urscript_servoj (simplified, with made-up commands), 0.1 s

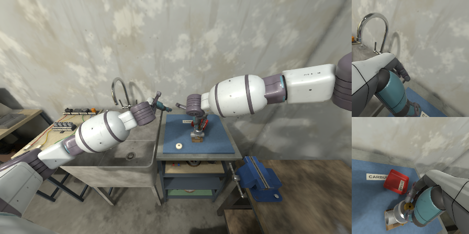R joints 119 19 -121 101 -119 75 -63, 730 3 140, -1 -1 -100, 90 -44 0, 16, tips 22 40 153, 34 77 154, 9 75 154. L joints 53 53 -43 125 10 -77 131, 735 226 253, 68 -46 -57, -56 -83 1, 44, tips 22 -14 153, 22 -101 154, 8 -54 93. Torso joints 527. Camera 163 19 654, 76 18 -62, 23 -97 0
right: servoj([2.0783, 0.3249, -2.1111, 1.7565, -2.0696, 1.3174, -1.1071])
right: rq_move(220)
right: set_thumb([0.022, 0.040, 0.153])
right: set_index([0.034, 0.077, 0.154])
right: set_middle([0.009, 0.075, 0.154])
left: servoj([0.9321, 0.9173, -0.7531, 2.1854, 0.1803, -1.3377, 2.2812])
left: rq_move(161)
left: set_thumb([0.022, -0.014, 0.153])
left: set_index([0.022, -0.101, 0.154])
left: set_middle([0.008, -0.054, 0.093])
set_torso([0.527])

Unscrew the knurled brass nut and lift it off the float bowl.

right: servoj([2.0989, 0.4290, -2.1430, 1.8154, -2.1831, 1.0105, -1.4594])
right: rq_move(252)
right: set_thumb([0.022, 0.055, 0.148])
right: set_index([0.033, 0.070, 0.152])
right: set_middle([0.008, 0.068, 0.152])
left: servoj([0.9337, 0.9161, -0.7535, 2.1835, 0.1803, -1.3391, 2.2802])
left: rq_move(160)
left: set_thumb([0.022, -0.013, 0.153])
left: set_index([0.022, -0.102, 0.155])
left: set_middle([0.008, -0.055, 0.093])
